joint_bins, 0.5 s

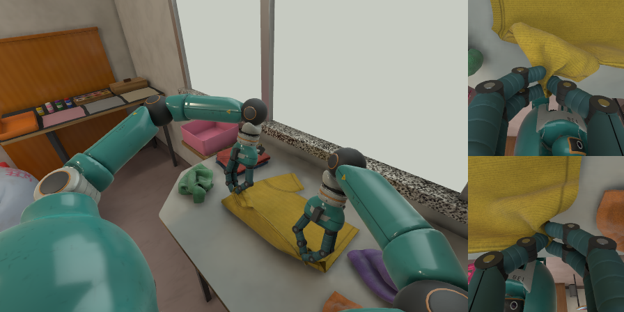R joints 125 64 -83 89 -59 102 -35, 484 -176 77, -43 2 -90, -1 -100 -2, 0, tips 0 -6 142, 12 7 145, -12 6 144. L joints 134 52 -83 86 -56 100 -25, 484 77 121, -35 0 -94, 0 -100 0, 0, tips 0 8 143, 12 -8 145, -12 -7 145. Torso joints 275. Base. Camera 166 -349 598, 50 66 -56, 77 -64 -8

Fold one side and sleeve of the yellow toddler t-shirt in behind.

125 115 126 100 133 141 116 0 128 128 128 128 128 128 128 128 128 122 112 126 87 126 141 105 0 128 128 128 128 128 128 128 128 128 128 128 128 128
